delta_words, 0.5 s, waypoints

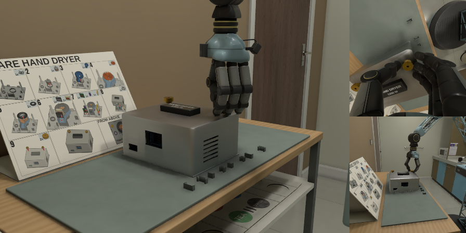R 121 190 913, -1 100 1, 35 1 -94, 31, tips 0 -29 176, 30 24 178, 0 26 178, -30 25 178. Camera 339, 0 24 97, 100 1 0

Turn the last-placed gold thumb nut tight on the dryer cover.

R left 1 down 3 cw 45 close 23t500515495i500492498m500492498r500492498
